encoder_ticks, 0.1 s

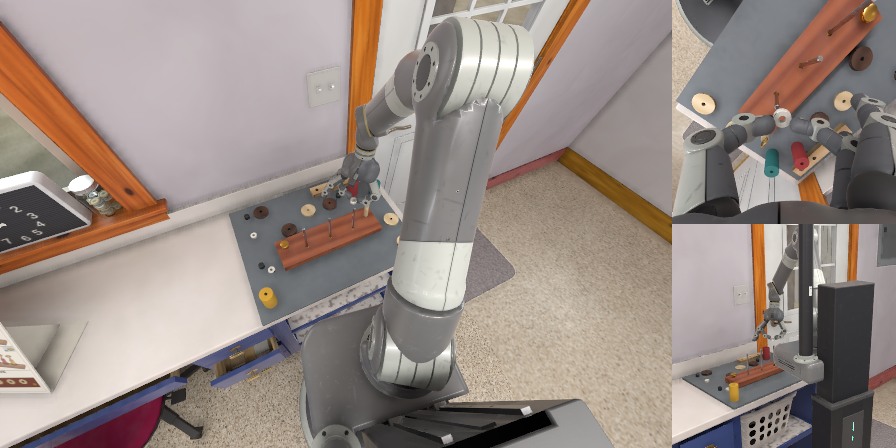R joints 24 30 15 108 -15 58 -77, 547 -64 977, -8 15 -99, 64 77 7, 17, tips 0 -23 158, 30 95 176, 0 17 161, -30 95 176. Torso joints 804. Base. Head -15 56. Camera 9 138 1662, 55 -14 -82, -25 -97 0
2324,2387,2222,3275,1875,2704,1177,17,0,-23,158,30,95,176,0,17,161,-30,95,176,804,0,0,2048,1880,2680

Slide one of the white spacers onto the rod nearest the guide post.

2325,2396,2216,3274,1873,2696,1183,2,0,-17,156,30,96,175,0,8,156,-30,95,176,804,0,0,2048,1881,2680
